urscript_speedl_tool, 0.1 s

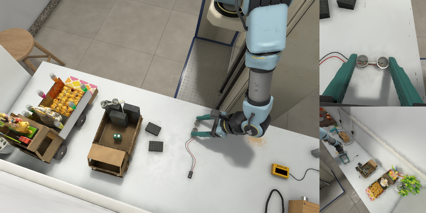R 152 794 279, -58 78 23, 37 0 93, 58. Camera 816, 1 91 42, 100 -1 0

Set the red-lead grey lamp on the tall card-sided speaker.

speedl(in_tool([0.081, -0.003, -0.088, 0.04, 0.01, -0.08]), a=5)
rq_move(89)
